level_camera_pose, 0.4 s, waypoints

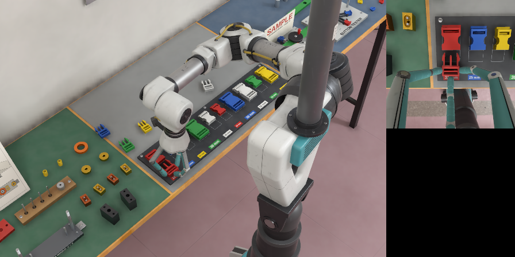R -77 1339 983, -5 100 5, 96 4 26, 28, tips 0 -27 200, 24 14 200, -5 3 199. Camera 1362, -1 76 65, 100 1 0
R481835496495600505596504526028t500500500i500500500m500500500

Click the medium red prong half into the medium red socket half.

R480835497495600504596504526014t500508498i491488497m500499500
